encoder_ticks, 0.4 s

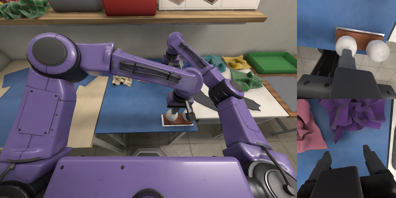R joints 81 17 111 56 -64 -125 81, 639 -134 89, 1 0 -100, -2 -100 0, 75. L joints 120 -3 77 97 -35 -88 118, 332 -124 126, -1 0 -100, -1 -100 0, 0. Torso joints 623. Base. Head 0 57. Camera 120 0 565, 54 0 -84, 0 -100 0
2971,2242,3315,2689,1318,628,2967,75,3411,2011,2925,3154,1651,1048,3385,0,623,0,0,2048,2048,2701

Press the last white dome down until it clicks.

2971,2242,3315,2688,1317,629,2967,75,3406,2008,2919,3154,1643,1056,3383,1,623,0,0,2048,2050,2701
